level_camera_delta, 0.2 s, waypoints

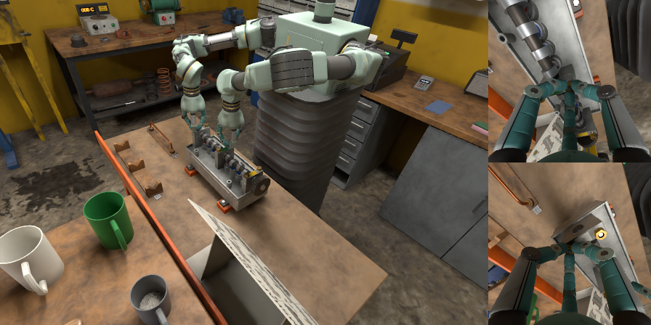R -167 603 903, 1 100 0, 90 -1 -43, 8, tips 0 -12 145, 10 6 146, -11 6 146. L -21 603 809, 0 100 0, 68 0 73, 8, tips 0 12 146, 11 -6 146, -11 -6 146. Base. Camera 780, 3 65 76, 100 -5 0

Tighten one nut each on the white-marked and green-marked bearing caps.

R500499500500575500492t500514492i480491488m518489488 L500498499500575500492t500483491i482510488m519512487 B500500500
